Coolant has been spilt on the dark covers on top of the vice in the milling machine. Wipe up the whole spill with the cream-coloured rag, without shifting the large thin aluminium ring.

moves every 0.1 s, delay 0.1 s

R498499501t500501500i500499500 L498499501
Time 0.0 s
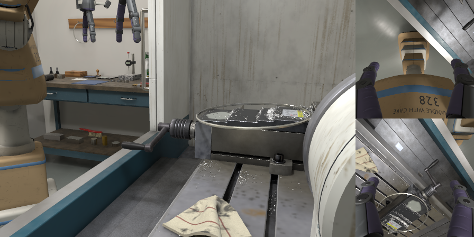C515 R466501452500600500456500590126t500426646i500574647e415435430 L416501545500600500544500410126t500575646i500426647e366436574

R501500496500497499500t500512500i500488500
R506501489499494498500
R512503479498489498500t500510499i500490499
R518506471497484497500t500507499i500490499
R525509462496478495500t500506500i500489500
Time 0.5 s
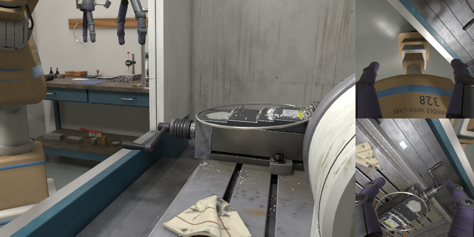C515 R471503444503600498442503581102t500440646i500559647e416435429 L416501545500600500544500410126t500575646i500426647e366436574

R530512455494473494500t500505500i500488500
R532514451493469494500t500506500i500488500
R532515451492468494500t500507500i500495500
R531517453490467494500t500508500i500495500
R528518456489467494500t500508500i500496500e513517486
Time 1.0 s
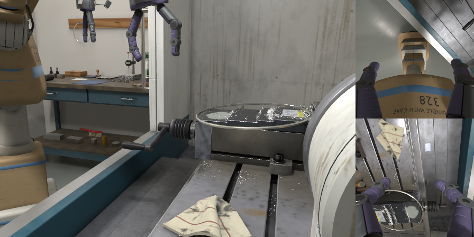C515 R489512418514599491409517538079t500450646i500545647e421440425 L416501545500600500544500410126t500575646i500426647e366436574

R526519460489468495500t500497500i500497500e512519484
R525520461488468495500t500505500i500485498
R523521465487469496500t500503500i500499500
R521522468486469497500
R518524471485468497500t500502500
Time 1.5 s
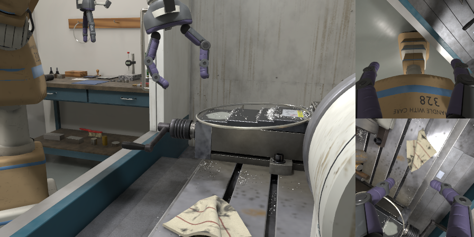C515 R502523398527595483405523478067t500456646i500539646e427449419 L416501545500600500544500410126t500575646i500426647e366436575

R517525473485469497500
R515526477484470498500
R513526480483470499500
R510524484484473499500
R507522488486477499500
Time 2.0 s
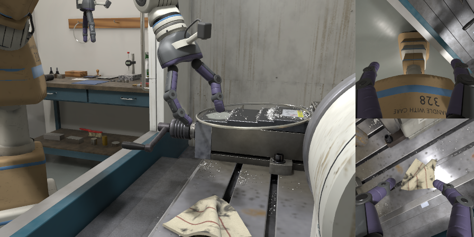C515 R511537385540588475432510427068t500457646i500541647e430455415 L416501545500600500544500410126t500575646i500426647e366436575

R504517492489482499500
R502512495492487499500
R500506498495492500500
R498502500498497500500
hold
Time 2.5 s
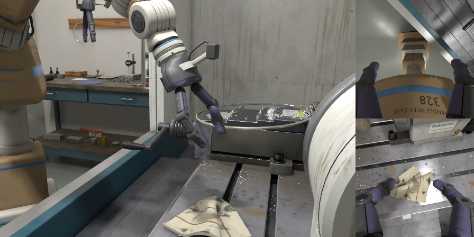C515 R513544382545585473449500414068t500457646i500541647e431458413 L416501545500600500544500410126t500575646i500426647e366436575

hold
hold
hold
hold
R497496501
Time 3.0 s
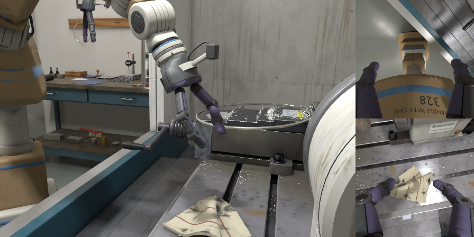C515 R513544382546585473449500414068t500457646i500541647e431458413 L416501545500600500544500410126t500575646i500426647e366436575

hold
hold
hold
hold
R498501501e502505500 L498502500e500503497
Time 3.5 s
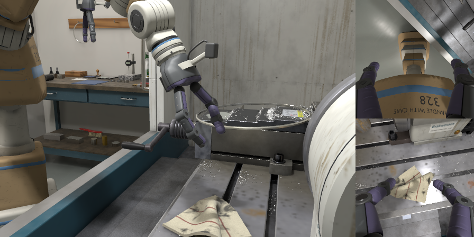C515 R512543382546585473449500414068t500457646i500541647e430458413 L416501545500600500544500410126t500575646i500426647e366436575

R498507501e502511501 L498509500e498508497
R498515501e503518502 L497516501e496515498
R498521500e504523502 L498522501e497519500
R498525500e504525501 L498526501e500521502
R498522500e503524501 L498523501e500520501
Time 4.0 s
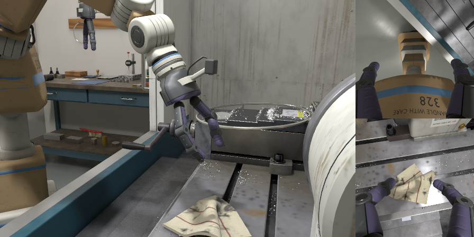C515 R512553382546585473449500414068t500457646i500541647e431466414 L416511545500600500544500410126t500575646i500426647e364443576

R498519501e503523501 L498520501e499520499
R498518501e503522501 L498520501e499520498
R498518501e503522501 L498520500e499520498
R498519501e503522501 L498519501e499520498
R498517501e502521501 L498517501e498519497
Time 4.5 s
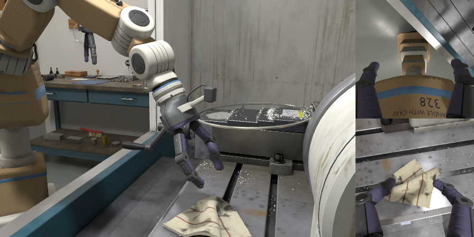C515 R512565382545585473449500414068t500457646i500541647e431477414 L416523545500600500544500410126t500575646i500426647e363453577

R498512500e501518502 L498513500e496518495
R498505500e501513503 L497507500e496513495
hold
hold
hold
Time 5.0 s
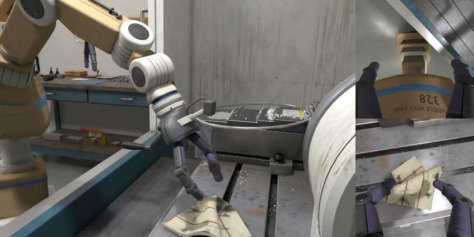C515 R512568382546585473449500414068t500457646i500541647e431482415 L416526545500600500544500410126t500575646i500426647e361458576

hold
hold
R499504501
R499511501
R500519500
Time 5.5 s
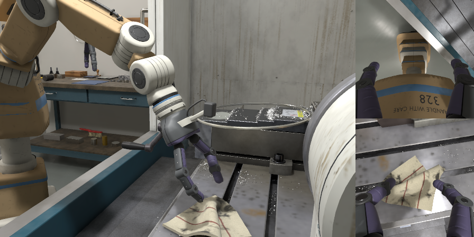C515 R513571383546585473449500414068t500457646i500541647e432483415 L416526545500600500544500410126t500575646i500426647e361458576

R501525500
R501527500
R501523500
R500519500 L498499501
R499516500
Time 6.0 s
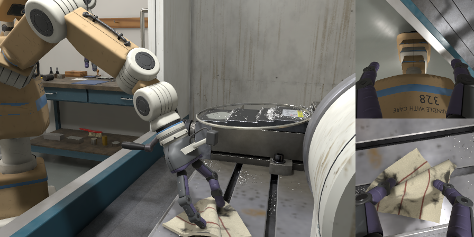C515 R514584382545585473449500414068t500457646i500541647e437491413 L416526545500600500544500410126t500575646i500426647e361458576

R500512501
R498509501
R498505500i500500501
R498502500t500504500i500496501
R498501500t500505500i500494501
